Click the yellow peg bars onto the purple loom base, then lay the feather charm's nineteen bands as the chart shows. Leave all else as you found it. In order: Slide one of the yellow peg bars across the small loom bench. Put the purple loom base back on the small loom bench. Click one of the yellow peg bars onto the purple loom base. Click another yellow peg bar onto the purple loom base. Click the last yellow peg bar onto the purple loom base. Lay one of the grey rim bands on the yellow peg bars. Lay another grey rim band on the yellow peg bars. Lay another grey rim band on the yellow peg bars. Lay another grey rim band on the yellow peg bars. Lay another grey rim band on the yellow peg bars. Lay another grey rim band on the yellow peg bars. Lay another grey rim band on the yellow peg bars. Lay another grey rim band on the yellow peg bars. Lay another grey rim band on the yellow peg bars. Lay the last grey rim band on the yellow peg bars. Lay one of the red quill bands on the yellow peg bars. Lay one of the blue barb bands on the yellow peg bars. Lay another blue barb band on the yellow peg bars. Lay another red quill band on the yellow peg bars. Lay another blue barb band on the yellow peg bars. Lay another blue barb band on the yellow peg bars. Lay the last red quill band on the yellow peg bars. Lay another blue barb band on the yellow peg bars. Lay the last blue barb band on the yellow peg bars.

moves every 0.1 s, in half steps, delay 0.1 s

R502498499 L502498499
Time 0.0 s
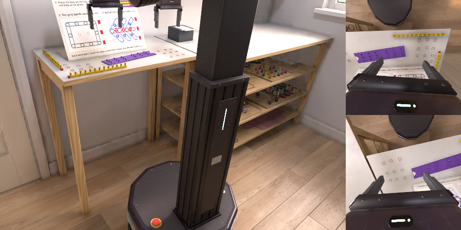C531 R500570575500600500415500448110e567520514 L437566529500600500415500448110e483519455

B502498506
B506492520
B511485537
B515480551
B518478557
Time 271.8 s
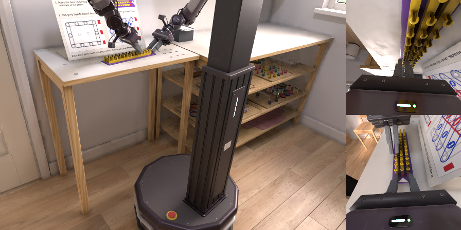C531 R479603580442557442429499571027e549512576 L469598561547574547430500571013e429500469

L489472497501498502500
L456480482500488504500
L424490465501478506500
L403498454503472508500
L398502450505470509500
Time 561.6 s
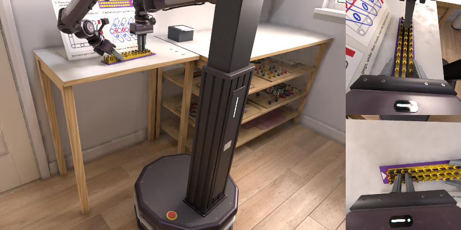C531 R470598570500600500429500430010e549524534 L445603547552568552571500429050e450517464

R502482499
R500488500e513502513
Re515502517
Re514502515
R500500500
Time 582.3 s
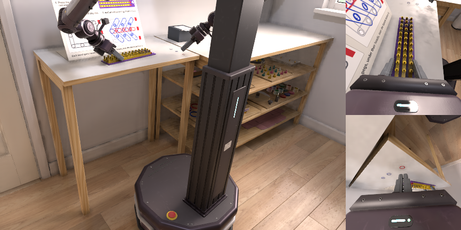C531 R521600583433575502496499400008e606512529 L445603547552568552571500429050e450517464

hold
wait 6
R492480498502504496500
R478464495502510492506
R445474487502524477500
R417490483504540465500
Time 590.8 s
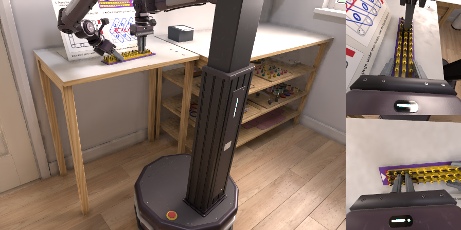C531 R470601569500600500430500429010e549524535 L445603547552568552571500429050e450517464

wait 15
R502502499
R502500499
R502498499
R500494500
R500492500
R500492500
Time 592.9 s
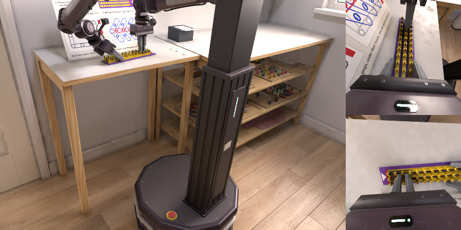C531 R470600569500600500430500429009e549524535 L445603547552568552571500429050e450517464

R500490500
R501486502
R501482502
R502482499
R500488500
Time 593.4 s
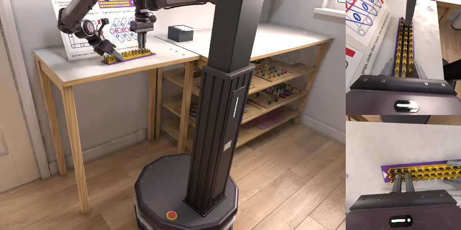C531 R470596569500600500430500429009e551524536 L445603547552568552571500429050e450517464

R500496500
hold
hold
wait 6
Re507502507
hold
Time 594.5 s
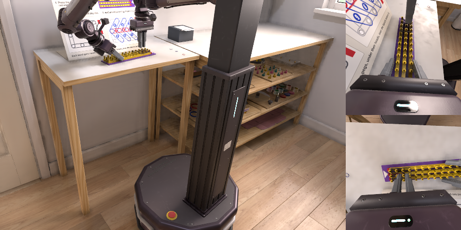C531 R470595569500600500430500429009e551525536 L445603547552568552571500429050e450517464

Re511502514
hold
Re507500515
hold
Re503500517
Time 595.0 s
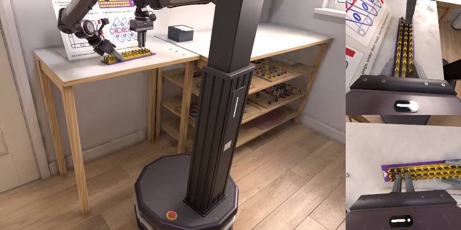C531 R470595569500600500430500429009e554525540 L445603547552568552571500429050e450517464

hold
R509500504499498503504e511500514
R526502508500490512500e540504501
R553502517502482522500e577504480
R581502521503474536500e612498461
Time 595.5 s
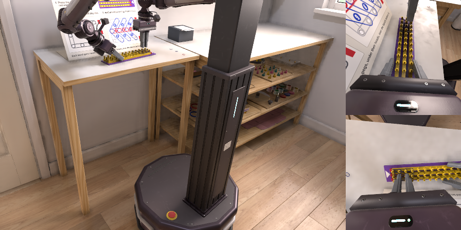C531 R476595571491600501435495424009e563525540 L445603547552568552571500429050e450517463

R598500526505466542500e625488455
R604500527504464545500e619476469
R603500526504464545500
R603498526504464545500
R601498522504464545500
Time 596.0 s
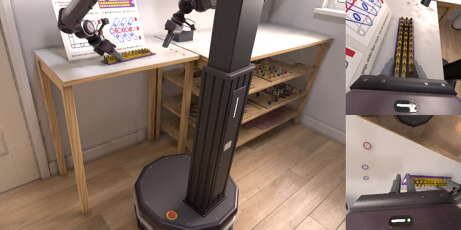C531 R504595578452588495470479407013e595518533 L445603547552568552571500429050e450517464

R595500521505466542500
R579508517502474534495
R550520512502484522500
R522528505500492512500
R504526500
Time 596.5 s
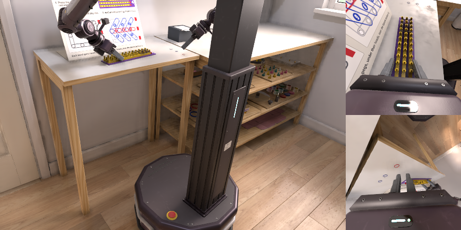C531 R522599582432572485496476403013e605512539 L445603547552568552571500429050e449517464

R499518498
R497508499
hold
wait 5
R499500498
R498500497
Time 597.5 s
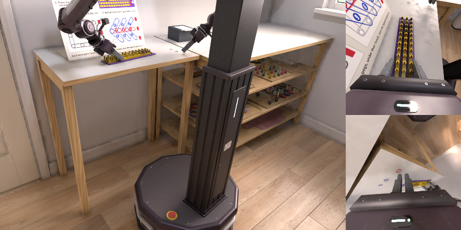C531 R522601582432572485496476403007e605513540 L445603547552568552571500429050e450517464

hold
hold
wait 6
R498506501
R498512501
R497510499
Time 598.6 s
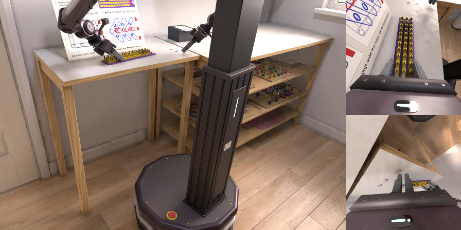C531 R521602582432572485496476403007e604513540 L445603547552568552571500429050e450517464

R499508498502500499500
R499506503509500499500
R500504504516500499500
R500502500523500500500
R499502498525500499500
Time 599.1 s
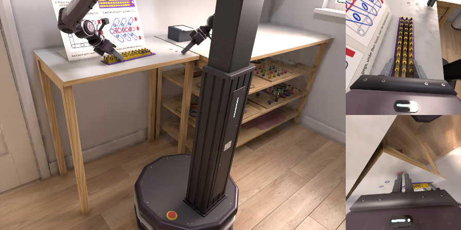C531 R522604582433573491496485401007e605513536 L445603547552568552571500429050e450517464

R498502497522500498500
R499502498519500500500
hold
R500502500
hold
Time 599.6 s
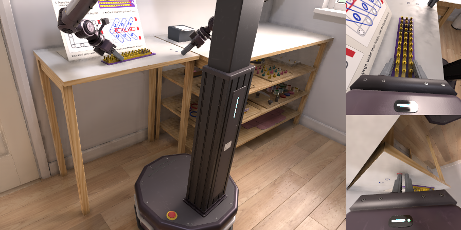C531 R522604582433574502496500400007e606511531 L445603547552568552571500429050e450517464

R498502501500502500497
hold
hold
hold
R498502501502500499500
hold
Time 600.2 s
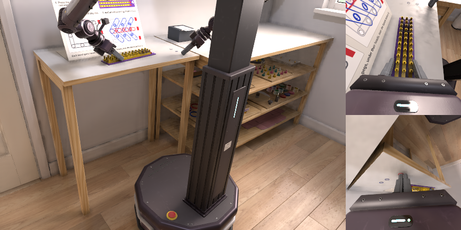C531 R522604582433574503496500400001e606511531 L445603547552568552571501429050e450517464

hold
hold
R498486501
R494468501499498498500
R476448499500492500500e507496503
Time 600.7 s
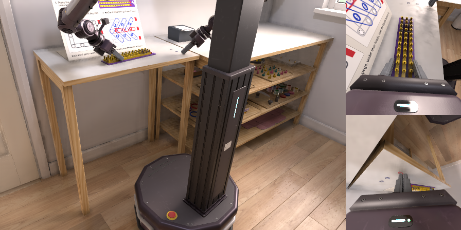C531 R521601582433575502497500400001e608511530 L445603547552568552571500429050e450517464

R453438496500482500500e497504518
R426452491500472500500
R405474491500464500500
R396488491500458500500
R393494491500456500500
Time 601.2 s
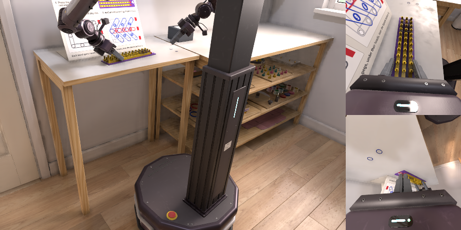C531 R500590580435574484524501403001e599516545 L445603547552568552571500429050e450517464

R395498490499456498500
R394498488499456498500
R394498488500456500500
R398498490500458500500
R411498494500466500500
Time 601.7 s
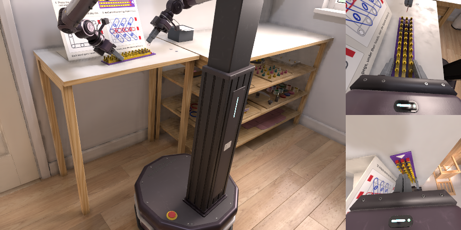C531 R471591577447574459562500421001e567519567 L445603547552568552571500429050e450517464

R427500496500474500500
R453504496500486500500
R477504498
R493502497
hold
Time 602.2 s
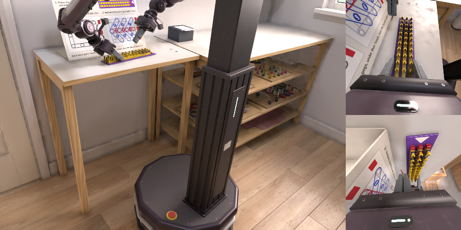C531 R460591577453574452571500429001e552515573 L445603547552568552571500429050e450517463

hold
hold
hold
hold
R500500500
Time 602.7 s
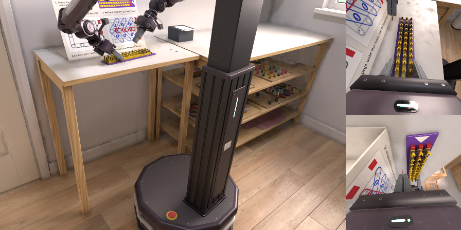C531 R460591577452574453571500429001e552515573 L445603547552568552571500429050e450517463

hold
hold
hold
hold
hold
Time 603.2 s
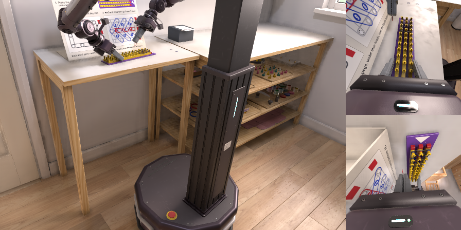C531 R460591577452574453571500429001e552515573 L445603547552568552571500429050e450517463

hold
hold
hold
hold
hold
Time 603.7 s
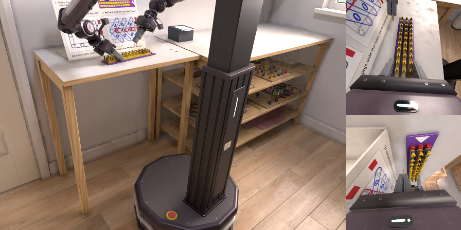C531 R460591577452574453571500429001e552515573 L445603547552568552571500429050e450517463

R507502493
R515504486
R519506481
R517504482
R517504482
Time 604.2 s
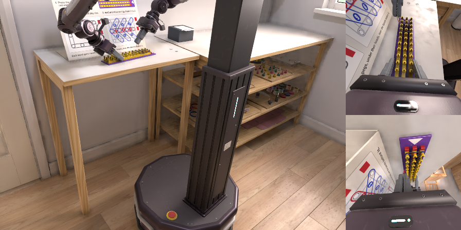C531 R464592573452574453571500429001e556517571 L445603547552568552571500429050e450517463

R517504482
R513506487
R509508492
R502506496
R501504497
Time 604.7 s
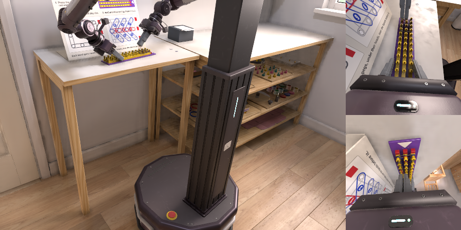C531 R467594571452574453571500429001e560518569 L445603547552568552571500429050e450517464

R499502498
hold
R500502500
R500504500
R501504497e494504494
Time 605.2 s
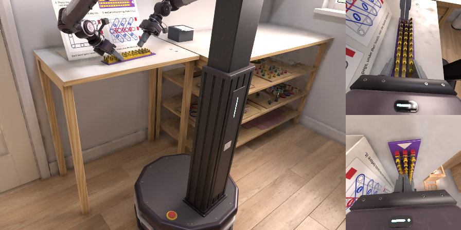C531 R467595570452574453571500429001e560518569 L445603547552568552571500429050e450517463

R502504496
R506504494502500499500
R507502493
R509502492
R507504493
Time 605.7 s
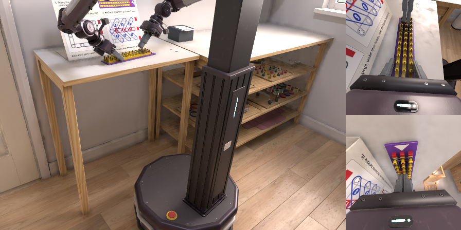C531 R468595569453575453571500429001e561519567 L445603547552568552571500429050e450517463

R506506494
R504508495
R501506494
R497504492
R499502498
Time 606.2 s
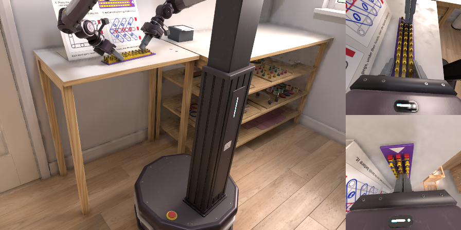C531 R469597567453575453571500429001e562519566 L445603547552568552571500429050e450517463

R505500504
R506498506
R506500501
R500500493
R496500486
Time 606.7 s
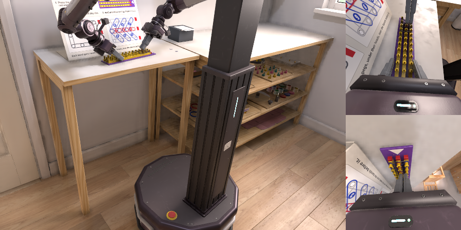C531 R470597568453575453571500429001e563519566 L445603547552568552571500429050e450517463

R495500489
hold
hold
R495502496
R490504495
R483500499
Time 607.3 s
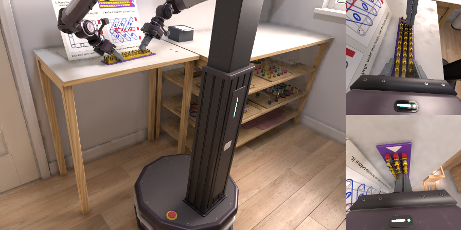C531 R469598566453575453571500429001e562520565 L445603547552568552571500429050e450517463

R480494503
R480494505
R482496504
R482496497
R482498490
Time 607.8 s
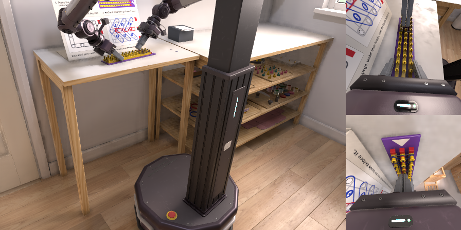C531 R464597567453575453571500429001e557519566 L445603547552568552571500429050e450517463

R480500487
R483502487
hold
R498502497
R502502499
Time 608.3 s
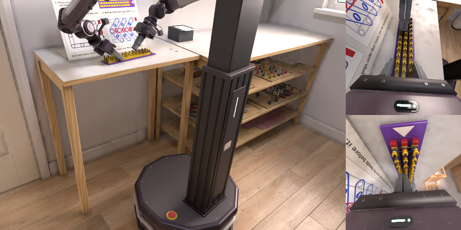C531 R461597565453575453571500429001e555519566 L445603547552568552571500429050e450517463

R504502500
R503502498
R502504496
R503504493
R505502492
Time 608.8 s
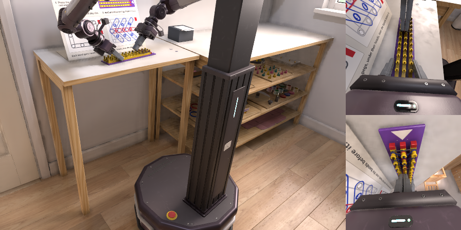C531 R462598564453575453571500429001e556519565 L445603547552568552571500429050e450517463

R506498491
R506494491
R507494489
R509496488
R510500486
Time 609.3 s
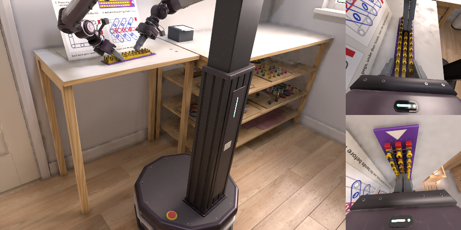C531 R464597563453575454571501429001e559520564 L445603547552568552571500429050e450517463

R510504486
R505508490
R500512493
R493508500
R487502506
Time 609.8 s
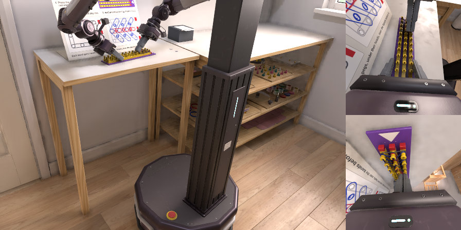C531 R465598562452575454570501429001e560520563 L445603547552568552571500429050e450517463

R485500509
R485502509
R490500506
hold
hold
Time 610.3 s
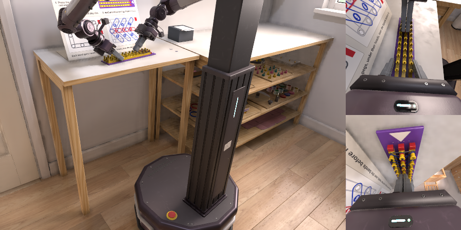C531 R462599564453575453571500429001e556519565 L445603547552568552571500429050e450517463

hold
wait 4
R503500493
R510498486
R514496484
R514496484
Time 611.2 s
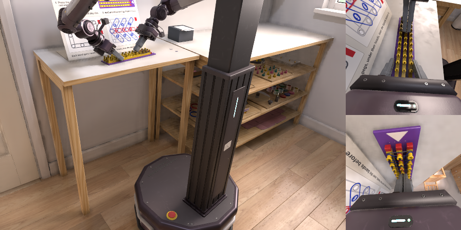C531 R464598563453575453571500429001e559520564 L445603547552568552571500429050e450517463

R510494486
R507494493
R512496500
R516500507
R518500510
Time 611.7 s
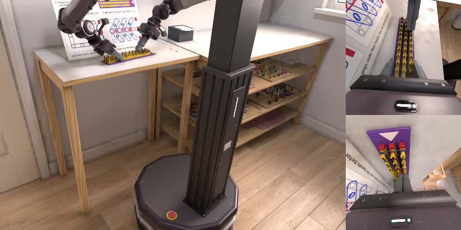C531 R466597562453575454571501429001e562520564 L445603547552568552571500429050e450517463

R517500508
R513504506
R506506506
R501506506
R499506503
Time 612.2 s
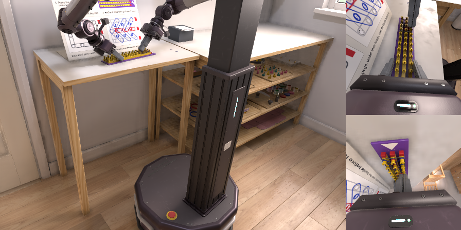C531 R469598564453575453571501429001e563520565 L445603547552568552571500429050e450517463

R501506502
R500502500
hold
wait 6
R499500506
R496500509
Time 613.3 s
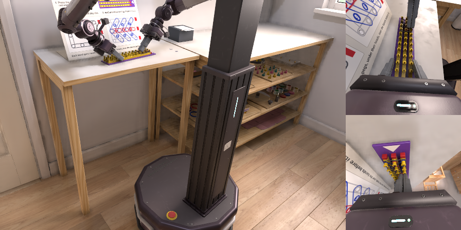C531 R469598565453575453571500429001e562520565 L445603547552568552571500429050e450517463

R491498512
R488498515
R484498517
R483498515
R490496511
